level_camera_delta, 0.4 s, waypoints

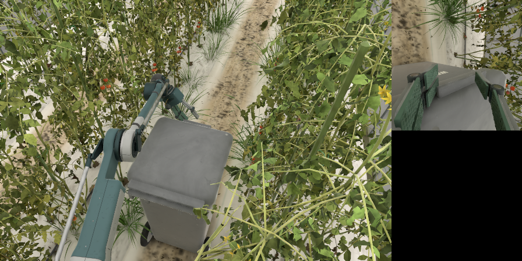R -24 1223 1230, 59 78 -18, 73 -62 -28, 89. Camera 2098, 1 74 68, 100 -1 0

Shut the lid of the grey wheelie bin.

R504516499497498502498
